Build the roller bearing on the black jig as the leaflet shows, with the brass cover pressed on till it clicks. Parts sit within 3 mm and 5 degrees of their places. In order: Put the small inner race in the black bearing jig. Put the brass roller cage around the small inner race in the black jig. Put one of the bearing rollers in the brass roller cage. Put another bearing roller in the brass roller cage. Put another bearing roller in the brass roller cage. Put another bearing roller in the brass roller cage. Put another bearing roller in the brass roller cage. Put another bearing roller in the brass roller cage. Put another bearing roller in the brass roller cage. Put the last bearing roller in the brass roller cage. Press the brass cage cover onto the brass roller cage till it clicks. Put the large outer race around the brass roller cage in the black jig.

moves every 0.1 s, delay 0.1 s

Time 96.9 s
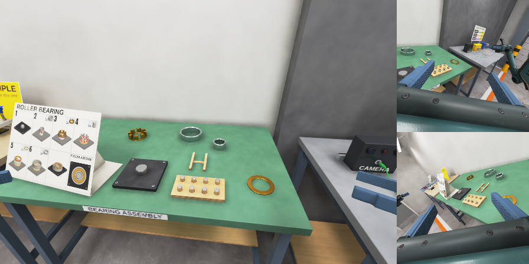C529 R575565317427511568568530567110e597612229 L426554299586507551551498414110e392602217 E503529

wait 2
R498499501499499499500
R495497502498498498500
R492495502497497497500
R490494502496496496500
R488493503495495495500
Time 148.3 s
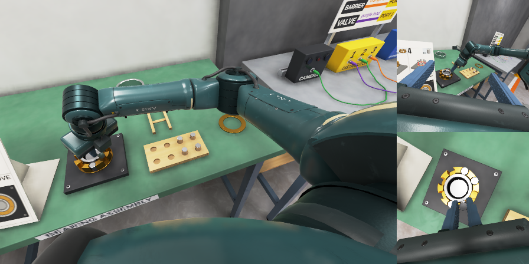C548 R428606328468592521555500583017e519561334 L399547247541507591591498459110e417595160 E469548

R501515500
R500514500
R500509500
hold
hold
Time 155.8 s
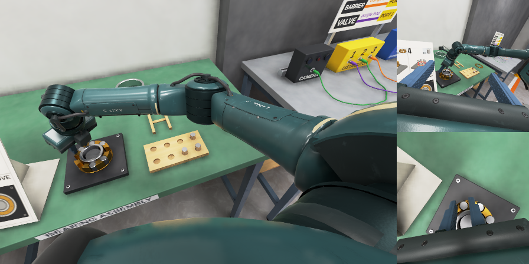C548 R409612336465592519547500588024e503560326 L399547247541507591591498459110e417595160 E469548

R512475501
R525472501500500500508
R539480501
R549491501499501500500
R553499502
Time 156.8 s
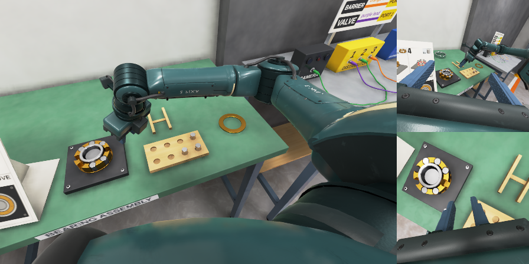C548 R451601337465592520549499587032e541558339 L399547247541507591591498459110e417595160 E469548

R554507501
R553508502
R553511502
R549515501
R534523500500501499500
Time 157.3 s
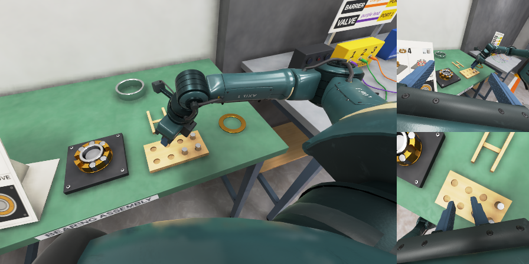C548 R479606338466592520549500587032e570557335 L399547247541507591591498459110e417595160 E469548

R518529500
R507525500
R502516500
R500507500
hold
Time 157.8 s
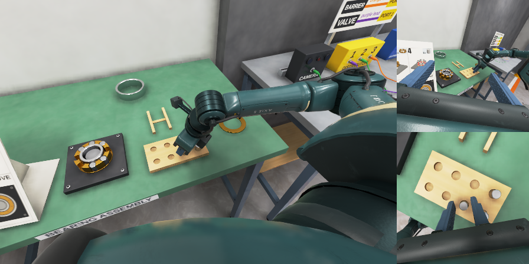C548 R487617338467592520550499586032e580560331 L399547247541507591591498459110e417595160 E469548

hold
R500500500500500500477
hold
hold
hold
hold
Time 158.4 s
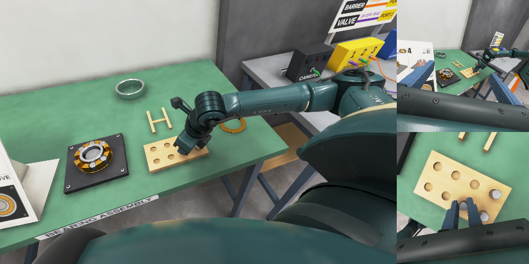C548 R486617338467592520550499586017e580560331 L399547247541507591591498459110e417595160 E469548

hold
R500499500
R500492500e500493502
R498483500
R488472499500498500500
R475466497499496500500
R462471495499493500500
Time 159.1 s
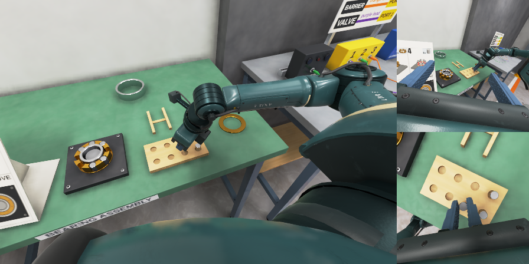C548 R484610338466592520549500587017e578557332 L399547247541507591591498459110e417595160 E469548

R452481494500492500500
R447489493501491501500
R446494492500491501500
R446497492500491500500e447501505
R446499493501490500500e448498502
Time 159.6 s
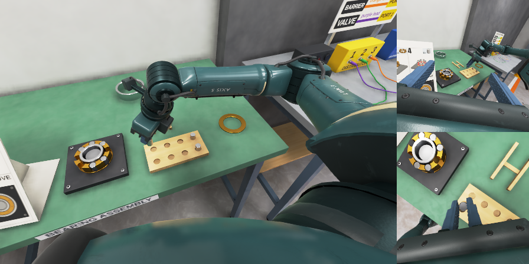C548 R462601335464592514537500593017e553558339 L399547247541507591591498459110e417595160 E469548

R446500493501490501500
R446501493500491501500
R446501493500491501500
R446502493500491501500
R448505493501491501500
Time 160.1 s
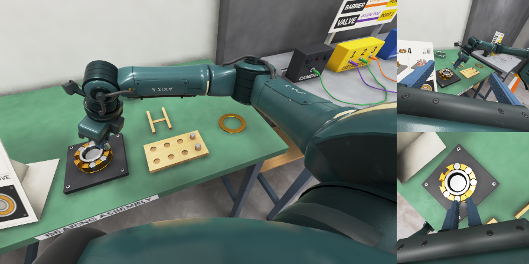C548 R430600330462592507518500598017e525557337 L399547247541507591591498459110e417595160 E469548

R452508494501491501500
R467511496501494500500
R483512498500497500500
R494509500500499501500
hold
